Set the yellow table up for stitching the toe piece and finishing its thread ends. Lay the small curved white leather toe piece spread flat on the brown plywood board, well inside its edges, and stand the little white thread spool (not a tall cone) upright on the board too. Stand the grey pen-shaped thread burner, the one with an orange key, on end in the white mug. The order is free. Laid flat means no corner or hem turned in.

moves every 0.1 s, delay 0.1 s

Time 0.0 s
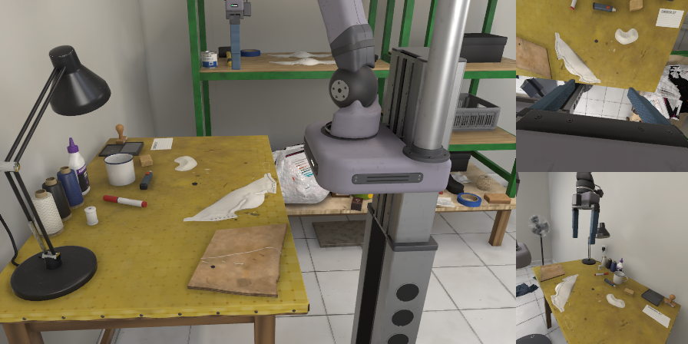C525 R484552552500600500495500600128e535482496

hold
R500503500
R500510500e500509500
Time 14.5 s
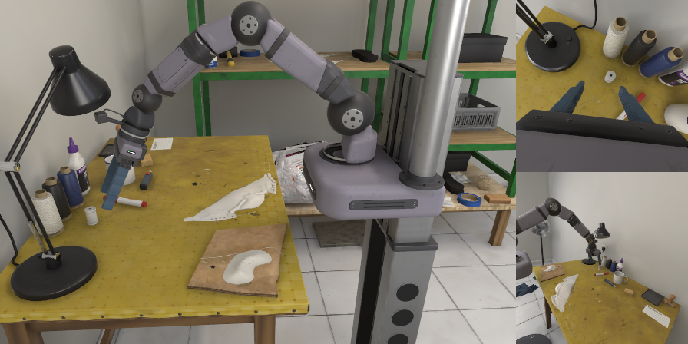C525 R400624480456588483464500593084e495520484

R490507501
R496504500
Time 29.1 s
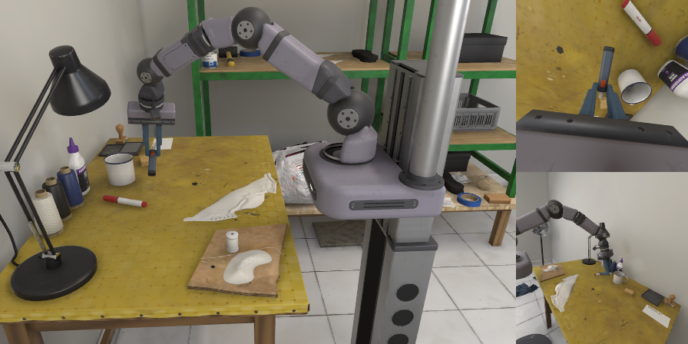C525 R417616542483592534403490478021e496521495

R483474502520494508500
R484478502518494507500
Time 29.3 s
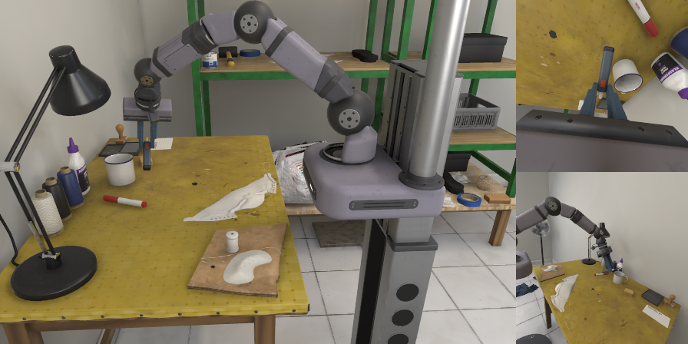C525 R413609543475584548405488471021e497518491

R485482502517495506500
R485486502517495506500
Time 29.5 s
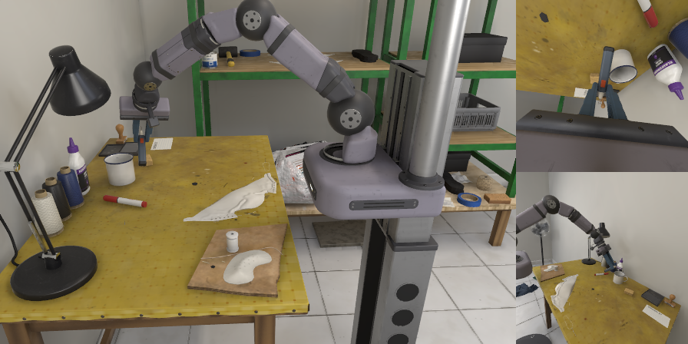C525 R409604543468575557407488465021e498517488

R486489502517495506500
R486489502517495507500
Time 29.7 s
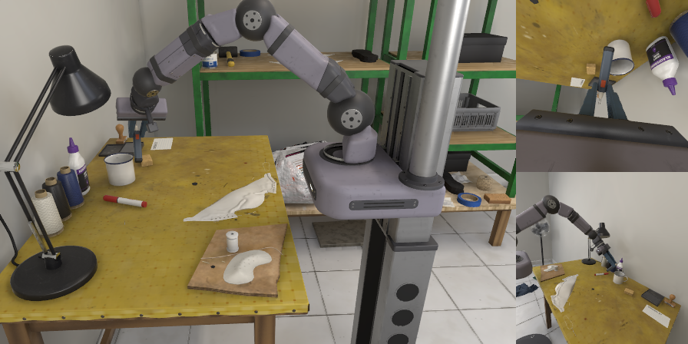C525 R406601543463566565409488460021e498517486

R484489501518494507500
R483488500519494507500
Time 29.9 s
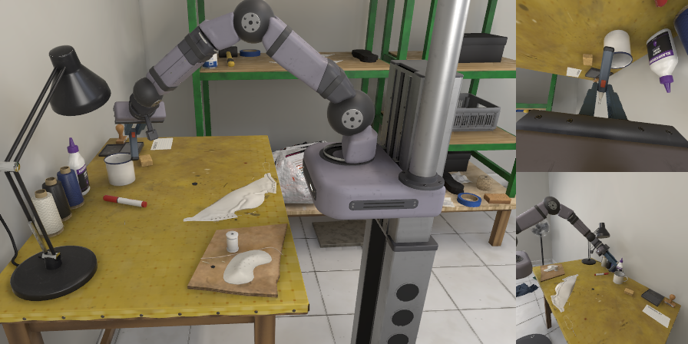C525 R403599544457555571411489455021e496518484

R482487500520493508500
R482488500521493508500
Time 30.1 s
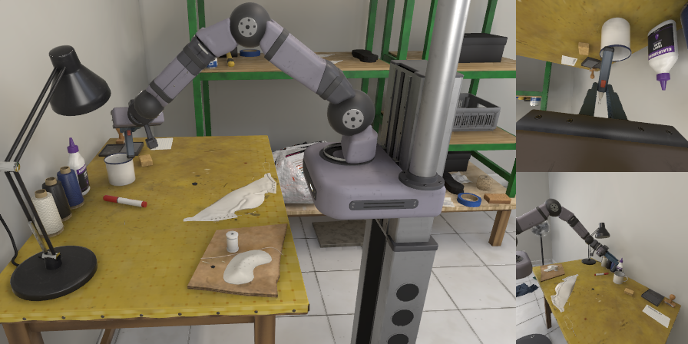C525 R398595544450539577415492448021e493522482

R482490500520493508500
R483495500516494507500
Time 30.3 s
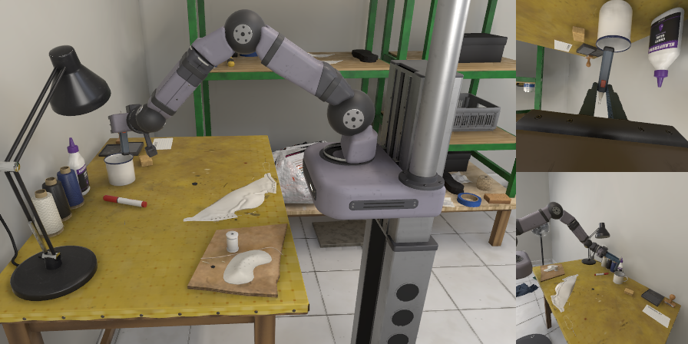C525 R395594544445527579417495444021e491524482

R487500502512496505500
R492503503507498503500
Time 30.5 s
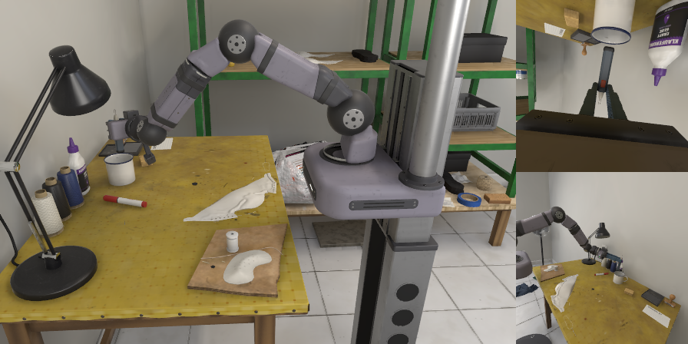C525 R391592544440514579420498440021e488529482

R495505503503499501500
R498503502
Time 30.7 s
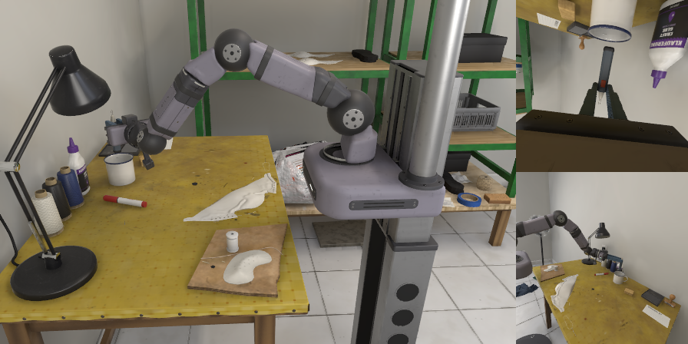C525 R389593544439508579421499439021e486533483

hold
hold
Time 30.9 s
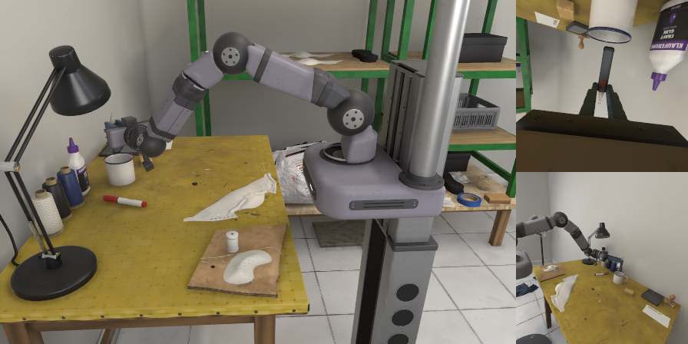C525 R389594545438507579421500438021e485535483

R501506500
R500515500
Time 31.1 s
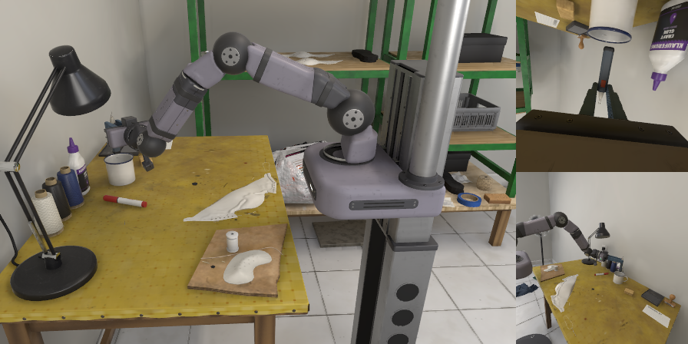C525 R389594545438507579421500438021e485535483

R500526500
R500534500
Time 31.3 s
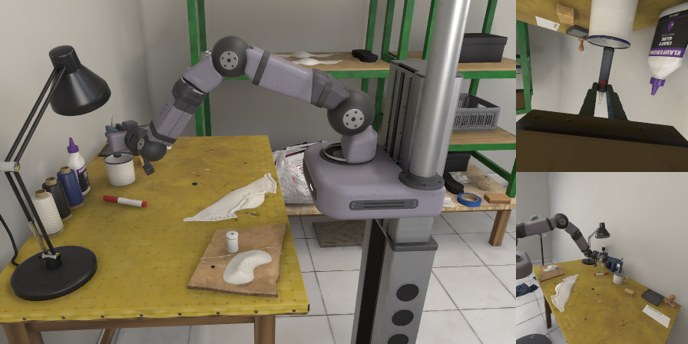C525 R389598545439507579421500438021e484537483

R500535500
R500531500
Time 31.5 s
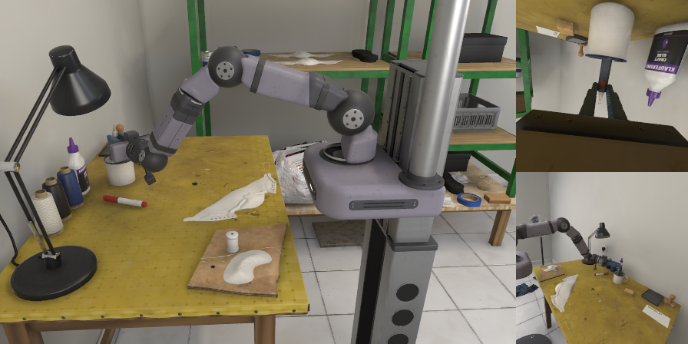C525 R389606545439507579421500438021e482542484

R501522500
R501513500
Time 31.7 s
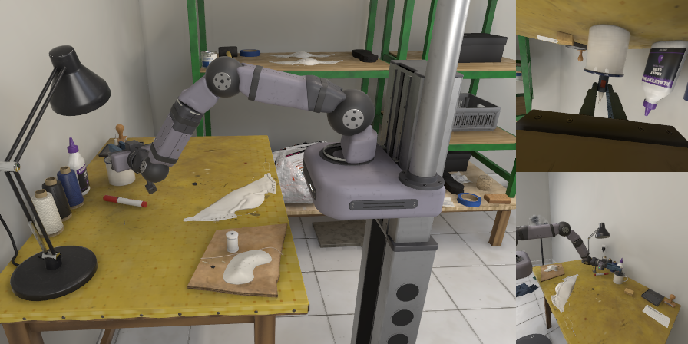C525 R389613545439507579421500438021e480548484

R500505500
R500501500
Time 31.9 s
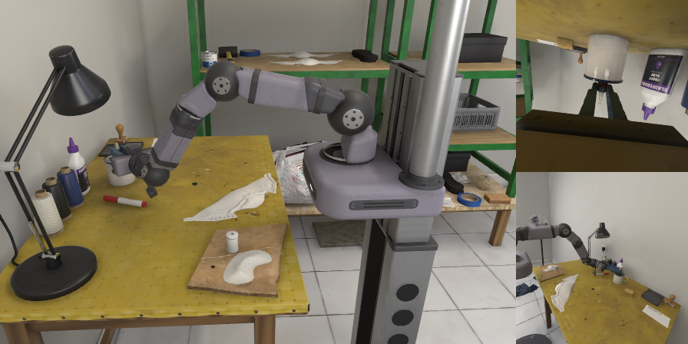C525 R389615545439507579421500438021e480550484

R500500500
hold
R500500500
R500502500
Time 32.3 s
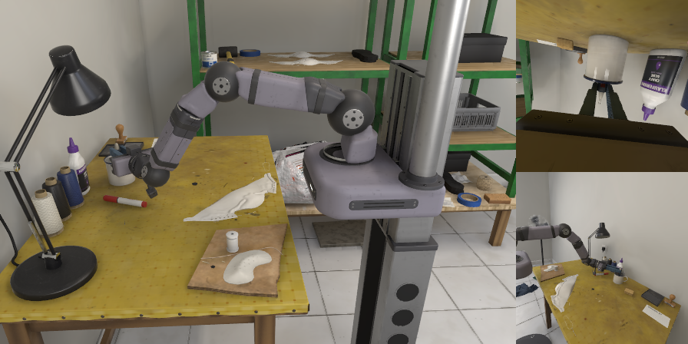C525 R389615545438507579421500438021e480550484

R500505500
R500506500
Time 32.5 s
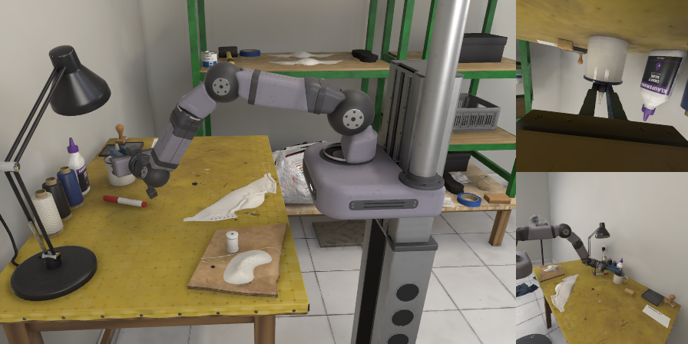C525 R389616545439507579421500438021e480551484

R500506500
R500505500
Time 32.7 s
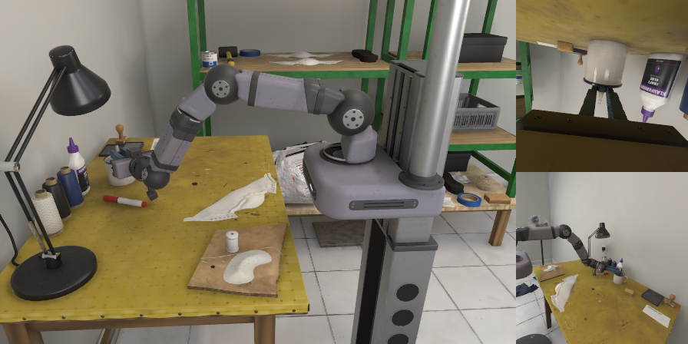C525 R389617545439507579421500438021e480552484

R500500500
hold
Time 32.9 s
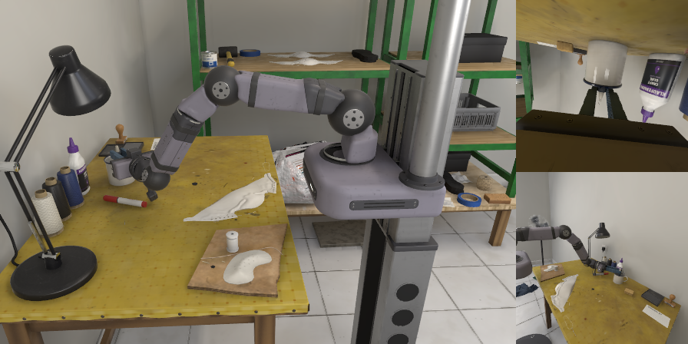C525 R389617545439507579421500438021e479553484

hold
hold
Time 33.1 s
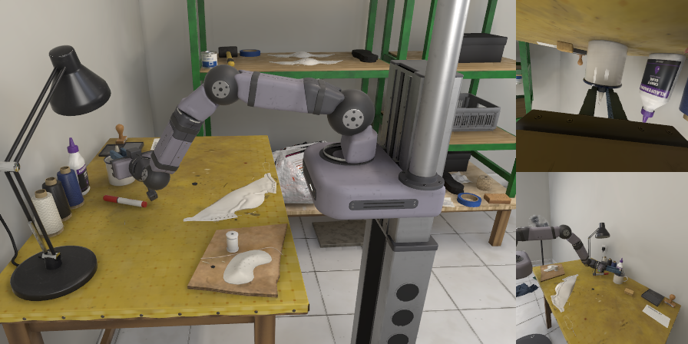C525 R389617545438507579421500438021e479552484

hold
hold
R500500500500500500519
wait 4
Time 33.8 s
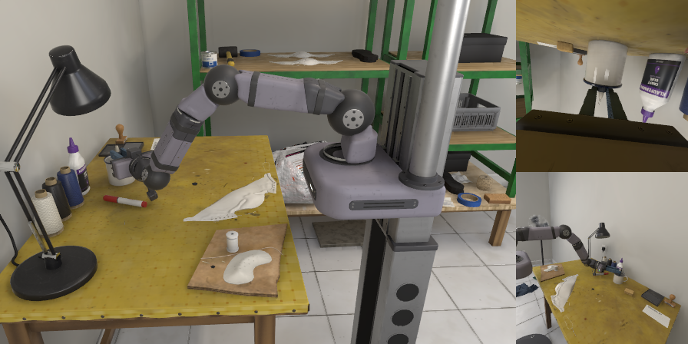C525 R389617545438507579421500438021e479552484

hold
hold
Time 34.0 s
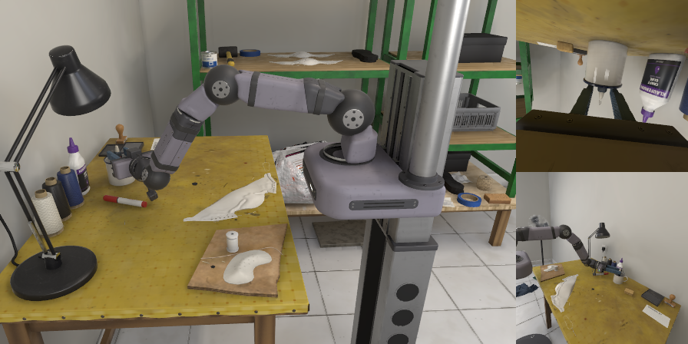C525 R389617545438507579421500438040e479552484

R502498497
R505496494
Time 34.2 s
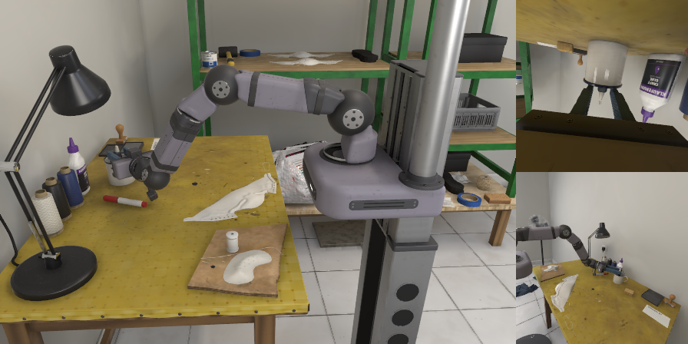C525 R389617545439507579421500438040e479552484

R509493488
R513489483
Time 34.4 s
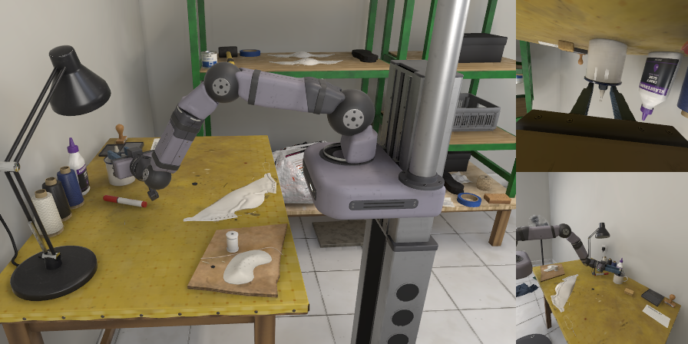C525 R390616543438507578421500438040e480551483

R516480479
R518474477
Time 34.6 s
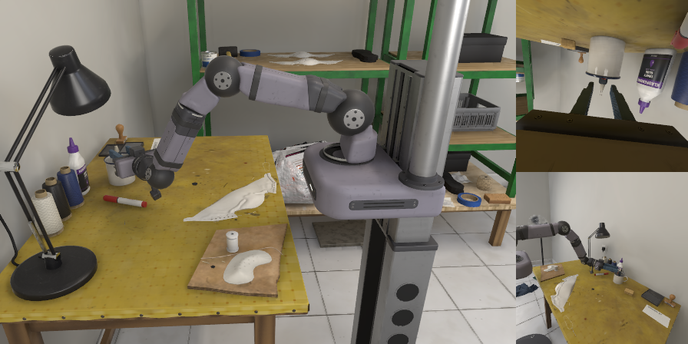C525 R394611537438507578422500438040e482544479

R519470476
R519470477
